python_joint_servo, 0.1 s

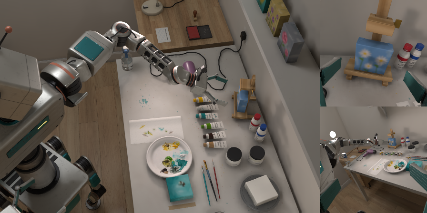R joints 49 31 2 134 -100 99 -36, 415 -121 359, 3 98 -21, 99 -5 -10, 144. L joints 114 97 -119 98 19 -35 -84, 616 794 121, 80 46 -38, 49 -87 0, 134. Torso joints 182. Camera 1042 -301 1586, -35 46 -81, 81 59 -1
right.servo_j([0.860, 0.537, 0.043, 2.345, -1.747, 1.725, -0.634])
right.gripper.move(0.144)
left.servo_j([1.994, 1.689, -2.074, 1.706, 0.333, -0.604, -1.472])
left.gripper.move(0.134)
torso.move(0.182)

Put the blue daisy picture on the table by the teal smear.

right.servo_j([0.860, 0.537, 0.044, 2.345, -1.746, 1.725, -0.635])
left.servo_j([1.952, 1.536, -2.131, 1.497, 0.213, -0.510, -1.300])
